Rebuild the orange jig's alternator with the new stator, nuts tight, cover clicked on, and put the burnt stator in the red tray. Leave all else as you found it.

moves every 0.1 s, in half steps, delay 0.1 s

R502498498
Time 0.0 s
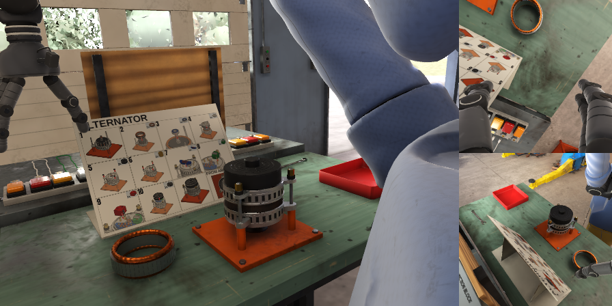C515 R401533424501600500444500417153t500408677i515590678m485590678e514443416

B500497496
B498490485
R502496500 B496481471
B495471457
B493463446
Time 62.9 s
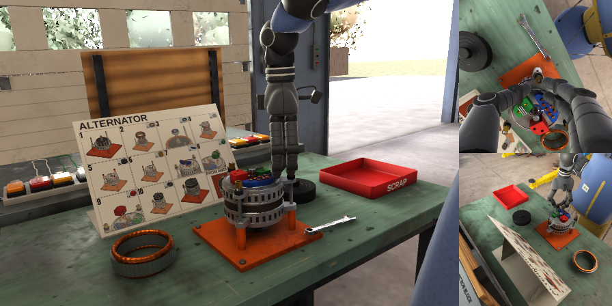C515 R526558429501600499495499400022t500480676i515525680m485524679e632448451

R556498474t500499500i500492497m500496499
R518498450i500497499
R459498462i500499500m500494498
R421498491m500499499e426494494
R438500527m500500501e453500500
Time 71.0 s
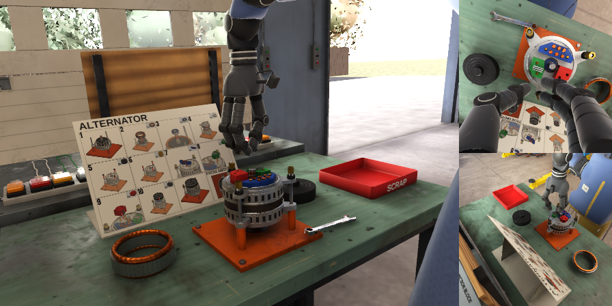C515 R507549441501600499432500427016t500480677i515518678m485518678e616448449

R472520513502524502500e474506500
R487536504500510502500
R496542501500504502500
R500538500
R499520496
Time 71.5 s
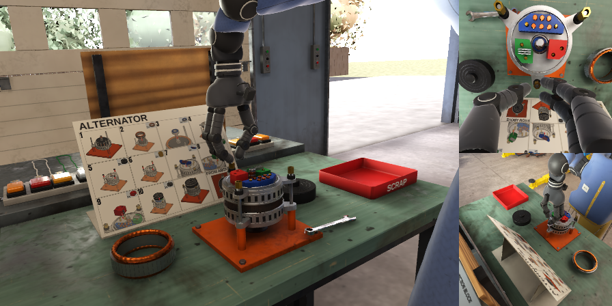C515 R499556446500600500415500448016t500480677i515518678m485518678e609450450

hold
hold
R500498498
hold
hold
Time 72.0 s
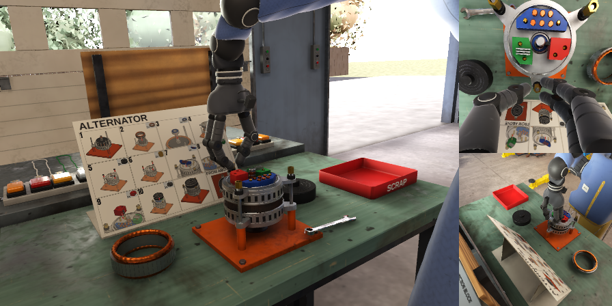C515 R499559446500600500415500448016t500480677i515518678m485518678e609452452

R497498496
hold
hold
hold
R500498522
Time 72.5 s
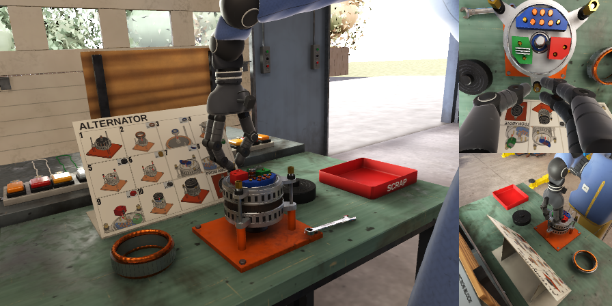C515 R498559446500600500415500448016t500480677i515518678m485518678e609452452

R502498536
R522498496e518496501
R536500449
R510498437i500490498
R473500448i500496499
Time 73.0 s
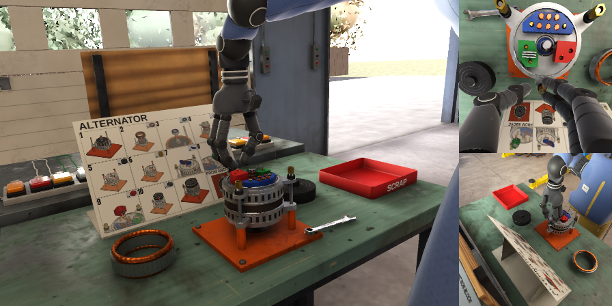C515 R502559444499600500415499448021t500480677i515520678m485526680e613451452

R446496505i500499500m500493498
R449498555i500501500m500498499e454508494
R489500567m500499500e494504503
R529500540t500507498
R554496483t500502499
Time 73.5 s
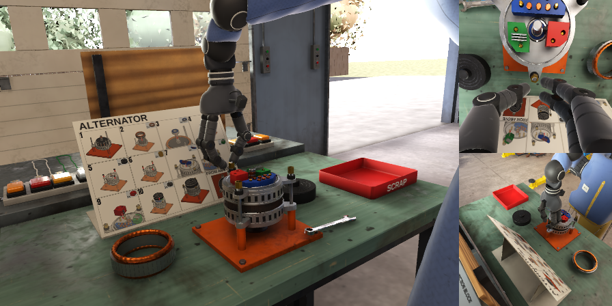C515 R495560450500600500415500448017t500479677i515518678m485518678e605452451

R552494438
R513496431i500490497e499494492
R471500450499498496500i500496499e459496483
R447500509t500499501i500499500m500494498e445504489
R451500557m500498499e457512499
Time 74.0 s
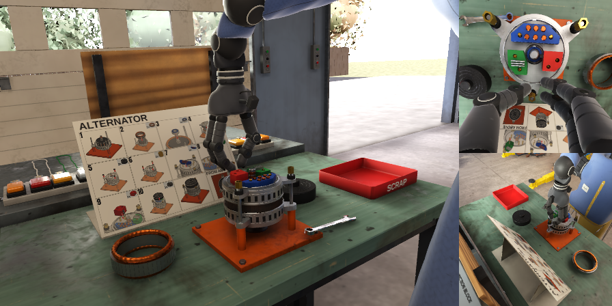C515 R498559440500600501415500448016t500481676i515518678m485519678e609450450

R489498565e498510511
R529500538t500506498e535504514
R554496483t500502499m500501500e555496513
R550496437e543494505
R513498433i500490497
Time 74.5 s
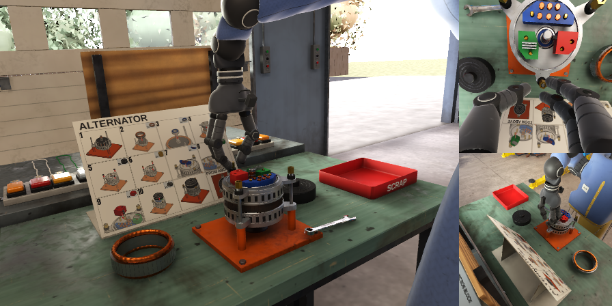C515 R501559447500600500415500448019t500480676i515524680m485518678e610451452

R472500452i500496499m500494499
R444498507i500499500m500494499
R449500555e457510497
R489498565m500499500e499506506
R531498537t500507498e535502514
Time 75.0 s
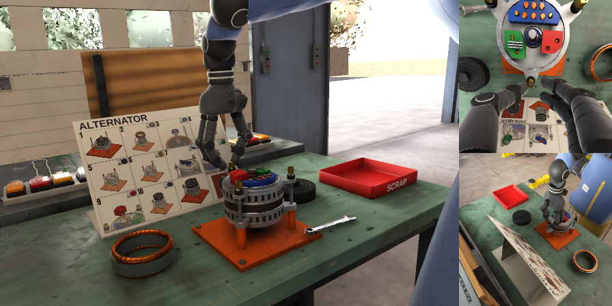C515 R494559446501600500415501448021t500475678i515518678m485518678e604451450

R556496482t500502500e555496513
R550496437e544494507
R513498431t500499500i500489497e504496497
R471500450i500496499e462500490
R446498507i500499500m500494498e448506491
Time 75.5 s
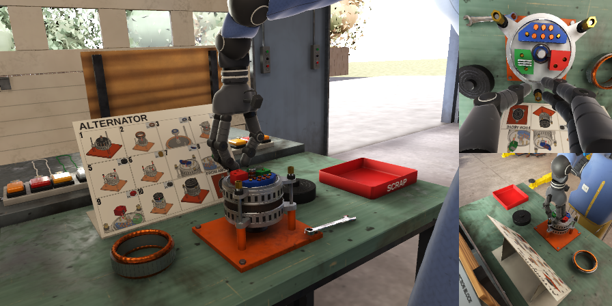C515 R501559441500600501415500448017t500480677i515518678m485521679e611450451

R449500555m500499499e457512499
R489500565e498510511
R529500540t500507498e535504514
R556494482t500502500e555496513
R550494437e544494507
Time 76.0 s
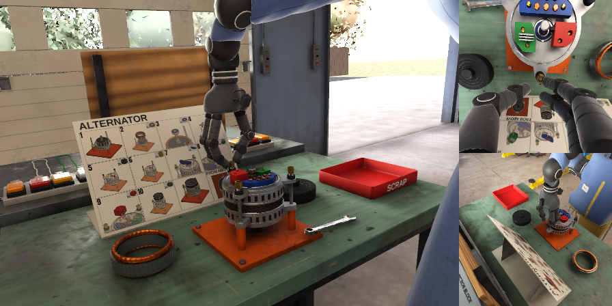C515 R498559451500600500415500448020t500480676i515526680m485518678e607451451

R511498433i500490497e502496498
R470502452e462502490
R447498509i500499500m500494499e450506490
R451500557m500498500e459510499
R489498565e498510511
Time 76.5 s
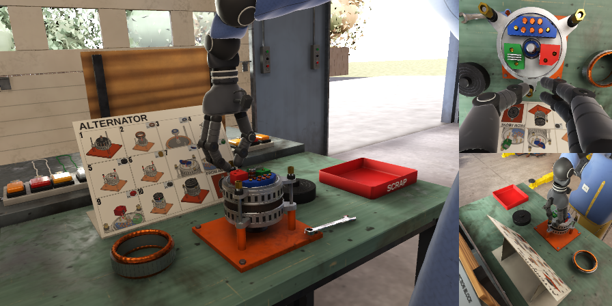C515 R496558444501600500415501448022t500474678i515518678m485519678e606450449

R529500540t500507498e533504517
R554496483t500502499e555496513
R552494436e545494504
R513498431i500490497e503498495
R472500452e462500490
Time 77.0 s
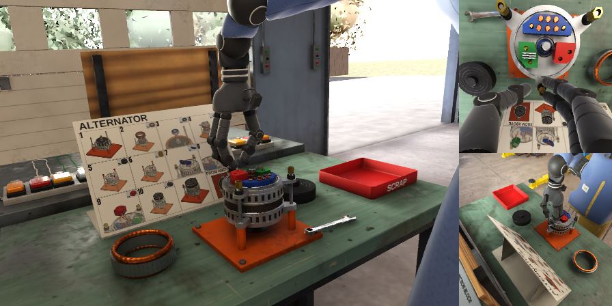C515 R502558444499600500415500448021t500481676i515520679m485527680e612450451

R446498507i500499499m500494498e448506493
R450500551m500498499e457510499
R489500540i500501500
R525498504t500507498
R532494484t500502500
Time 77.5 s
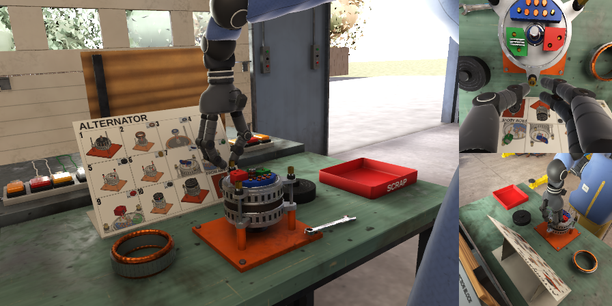C515 R495559447501600500415501448017t500479677i515518678m485518678e604451449

R514494489
hold
R498502498
R500500502
R500496522
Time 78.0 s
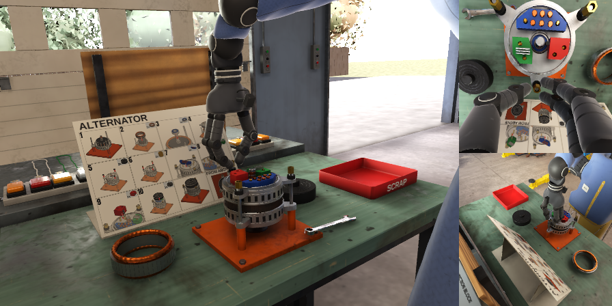C515 R498559446500600500415500448016t500480677i515519678m485518678e608450450

R502496534
R520498497i500498500e521500505
R536500449i500492498e533494501
R509498436i500489498e503496495
R473498448i500496499m500496499e464500490
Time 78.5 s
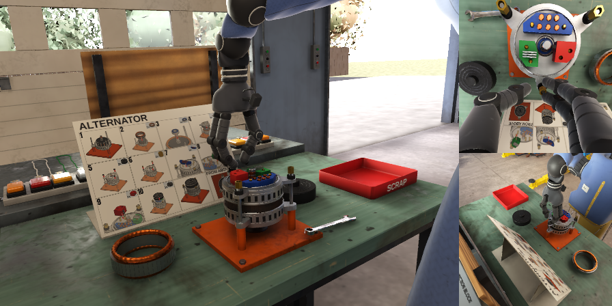C515 R502558444499600500415500448020t500480677i515520678m485526680e612450451

R448496505i500499500m500494499e448506491
R451498555i500501500m500499500e457510499
R489500565t500501499e498510511
R531502537t500505498e533504517
R554496483e553498513
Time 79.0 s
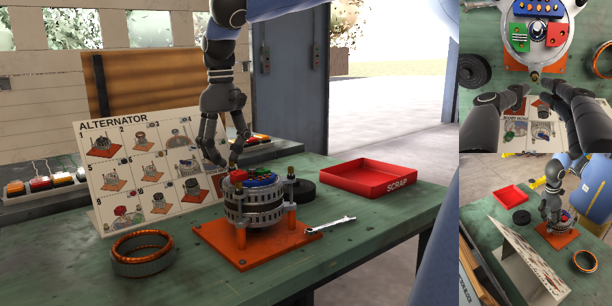C515 R495559451501600500415500448017t500479677i515518678m485518678e605451449

R550494437e543494505
R511498433i500490497e503496495
R470502452i500497499m500495499e460500491
R445500509m500494499e448508493
R450500551m500498499e457512499
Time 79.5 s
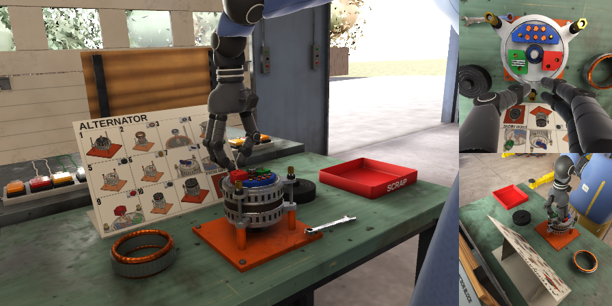C515 R498558440500600501415500448016t500480676i515518678m485520678e609449449

R490498538t500502500m500499500e497508507
R528500499t500506499e530500511
R534496484t500501500
hold
hold
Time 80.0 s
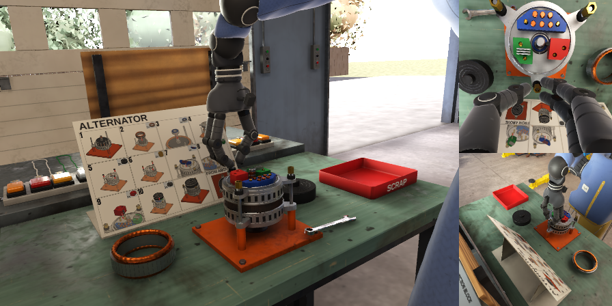C515 R499558446500600500415500448016t500480677i515518678m485518678e609450450

hold
R500484498t500496500i500504501m500504500
R501468496t500488500i500513501m500513500
R504466489t500480500i500521500m500521500
R509472482500502500500t500475500i500526500m500526500
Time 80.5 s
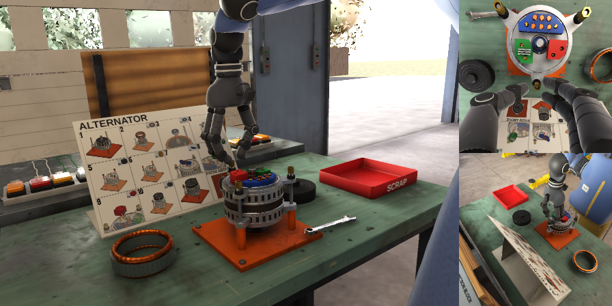C515 R499554445500600500415500448030t500473677i515525679m485525678e609449449

R512484476500504500500t500473500i500527500m500527500
R515494469500504500500t500473500i500528500m500528500
R517498467500504500500t500474499i500528499m500528499e512498500
R517498467500504500500t500473499i500528499m500528499e512496500
R517498467500504500500t500480501i500520500m500520500e513498502
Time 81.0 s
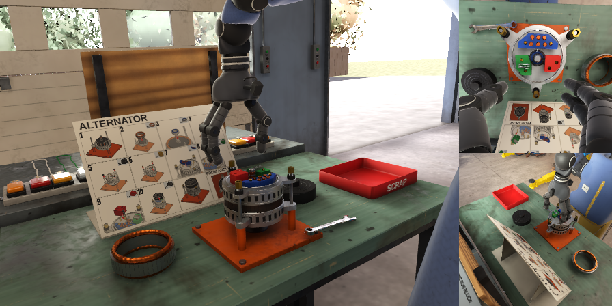C515 R502552440500600500413500450104t500436677i515562679m485563679e613447448

R517498467500504500500t500488501i500514500m500514500
R517498467500504498500t500492500
R517498467498504498500t500494499
R517498467498504500500t500496499
R515502471500504500500t500500499
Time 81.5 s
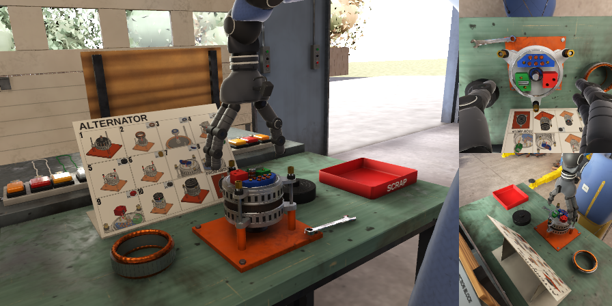C515 R507552431500600500411500454150t500413677i515585678m485585678e616446448

R509516480t500501500
R501536492t500501500e493516515
R498552498e488524524
R500558498e485528529
R500550498e488526526
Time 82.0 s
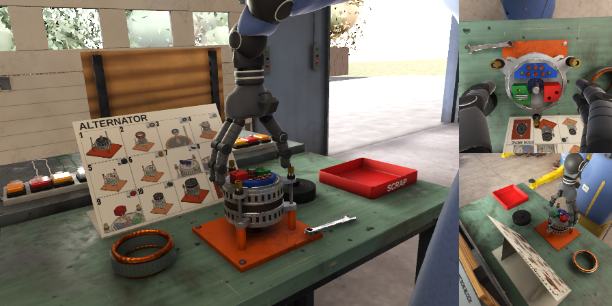C515 R509561428500600500411500455150t500413677i515585678m485585678e616449451

R499540496e491522520
R499520496
hold
R500498498
hold
Rt500504500i500497500m500497500
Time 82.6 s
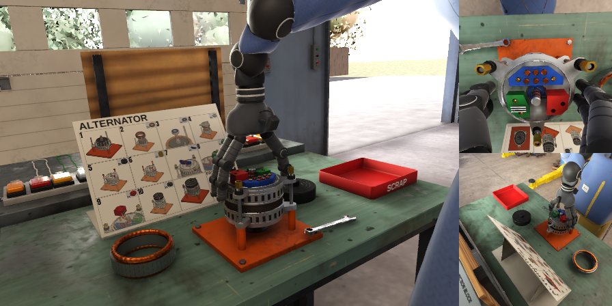C515 R509568428500600500411500455150t500413677i515585678m485585678e614453455

Rt500512500i500489500m500489500
Rt500512500i500489500m500489500
Rt500509499i500490499m500490499
Rt500506500i500490500m500502500
Rt500499502i500497501m500497501
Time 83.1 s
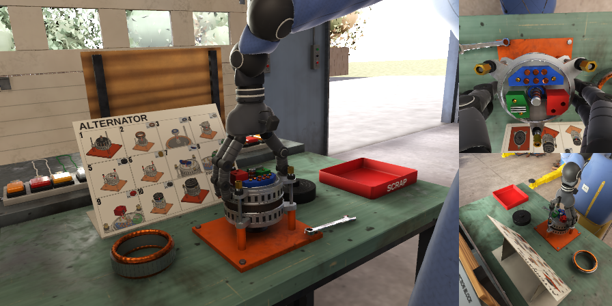C515 R509568428500600500411500455128t500424676i515574678m485575678e614453455

Rt500513505i500488503m500486503
Rt500527504i500477503m500475503
Rt500531502i500474502m500474502
R500494498t500533500i500472501m500472501
R500492498m500472501
R500488498
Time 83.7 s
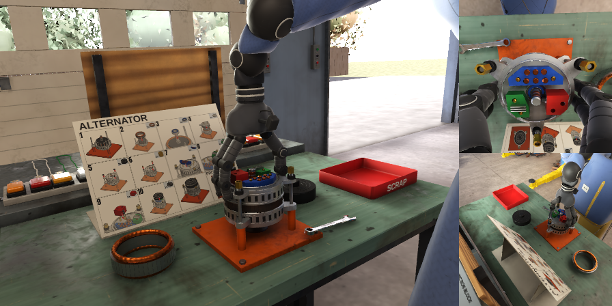C515 R509568428500600500411500455125t500426678i515573679m485574679e614453454

R500484498
hold
R498488498
R498490498
R500488498
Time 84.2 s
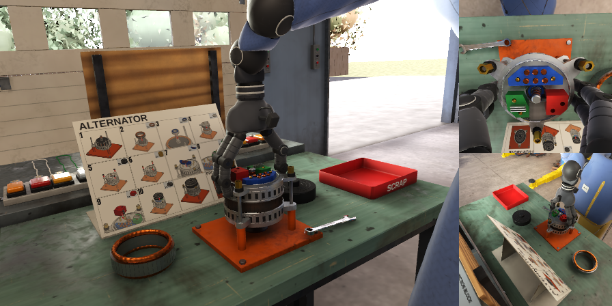C515 R509566428500600500411500455125t500426678i515572679m485573679e614453454

R500488498
R498488498
hold
hold
R500490498
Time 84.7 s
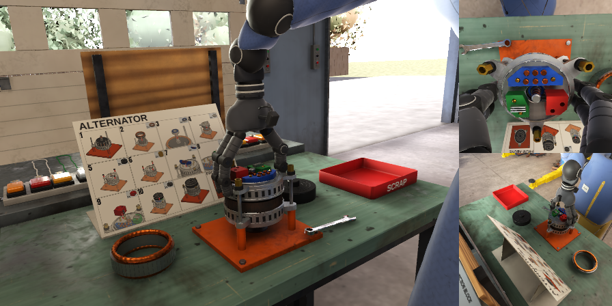C515 R509566427500600500411500455125t500426678i515572679m485573679e614452454

hold
R500490498
hold
R498492498
hold
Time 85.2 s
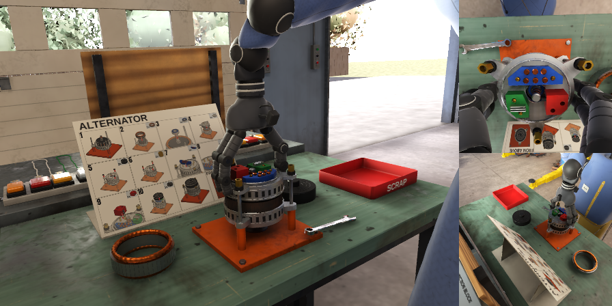C515 R509565428500600500411500455125t500426678i515572679m485573679e614452454

hold
hold
R499492496
R499490496
R499486496
R499480496
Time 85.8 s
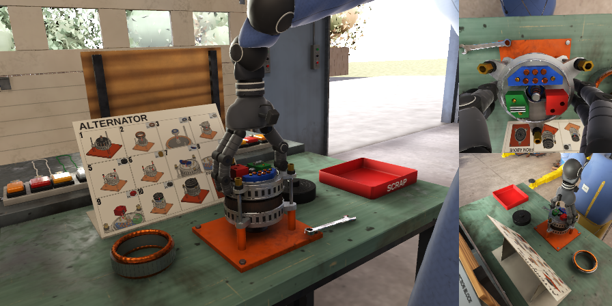C515 R509565428500600500411500455125t500426678i515572679m485573679e615452453

R499474496
R499466496
R499456496
R500446498e513478480
R500438500e514474473
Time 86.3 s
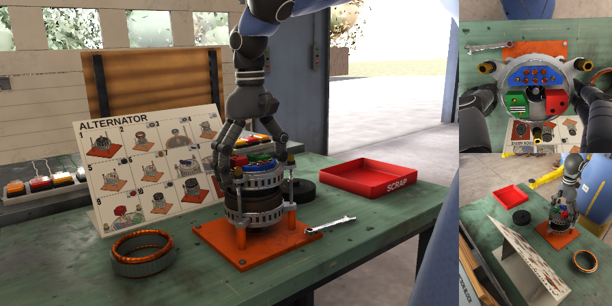C515 R509559427500600500411500455125t500426678i515572679m485573679e616449451

R501436504e516474473
R503446520e515482481
R504458538e516488489
R507478554e516496497
R509490563e515502506
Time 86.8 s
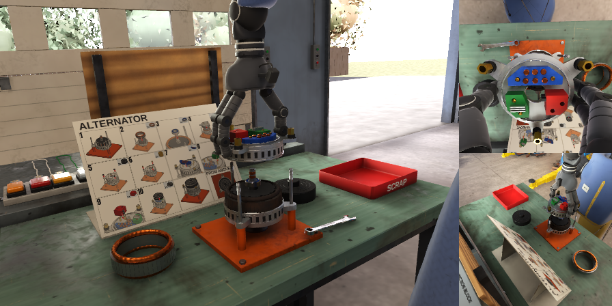C515 R510545431500600500411500455125t500426678i515572679m485573679e621444446

R513498575e514508512
R517502588e515510514
R520508592e517512517
R524514593e518514521
R527520589e518518523
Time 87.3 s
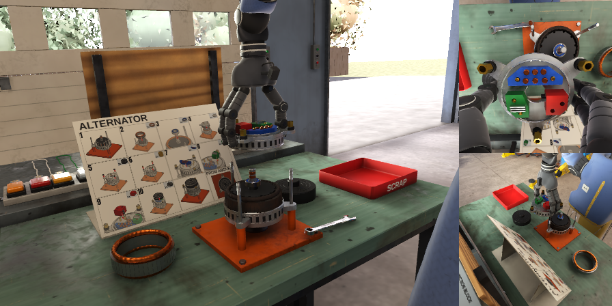C515 R513545451500600499411500455125t500426678i515572679m485573679e626446449

R531526586e520522523
R535530585e521524527
R537534583e521524527
R536536579e519524527
R534538579e515526528
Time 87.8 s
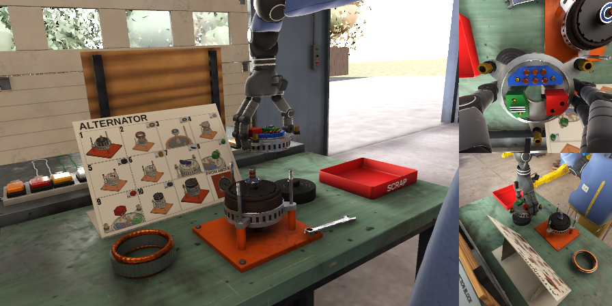C515 R523555478500600499411500455125t500426678i515572679m485573679e632452456

R528536582e507528529
R522536583e499530529
R513538587e489530528
R503536587e476530526
R490532585e462532525
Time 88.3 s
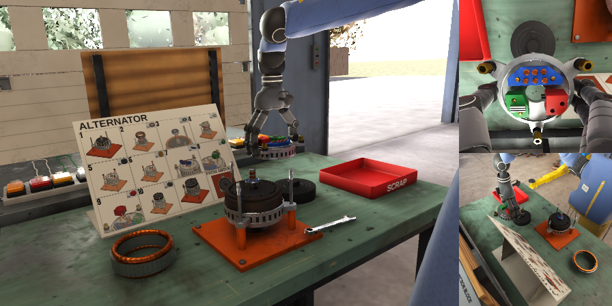C515 R530567502500600499411500455125t500425678i515572679m485573679e633459463

R480532585e451534525
R476528575e447534523
R476526563e451532521
R482532550e459534521
R484540537e473548531
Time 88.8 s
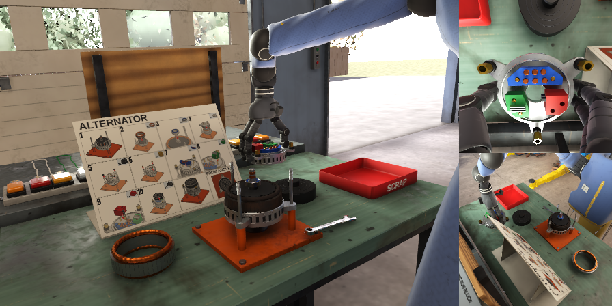C515 R526577524500600499411500455125t500425678i515572679m485573679e622467469

R491546520e493558540
R497548505e500550535
R498536498e500532522
R497522494e496520513
R497516494e495516509
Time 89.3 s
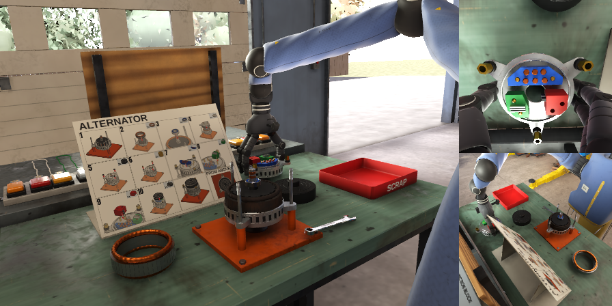C515 R524589530500600499411500455125t500425678i515572679m485573679e619478476

R499514496e495516509
R500506498e495512507
Re495508505
hold
hold
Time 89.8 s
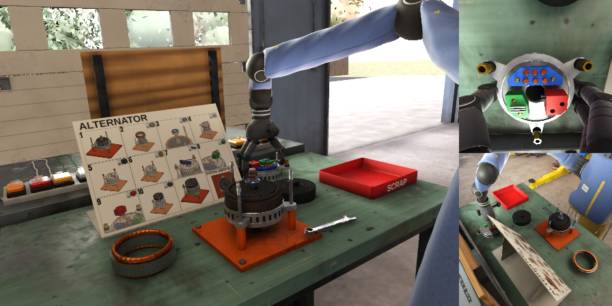C515 R524593529500600500411500455125t500425678i515572679m485573679e619480477

R500502498t500516502i500486502m500486502
Rt500500501i500500501m500500501
R500500498t500499500i500502500m500502500
R500494498t500498500i500503500m500503500
R499478496t500497500i500503500m500503500
R499458496t500492500i500508500m500508500
R499434496t500491499i500509499m500509499e493470481
R499420494m500506499e490464475
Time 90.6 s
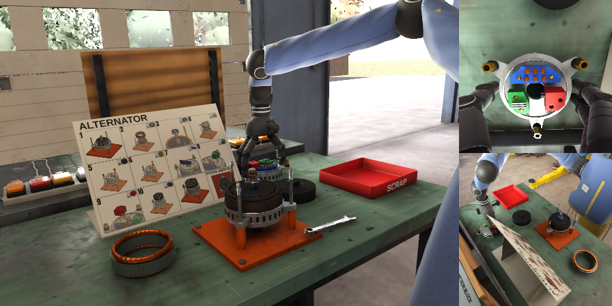C515 R524589529500600500411500455137t500419678i515578679m485579679e620478476

R503420481e498464474
R508436464i500502500m500501500e510470478
R512452441e526472483
R515464420e538476485
R517466400e546476484
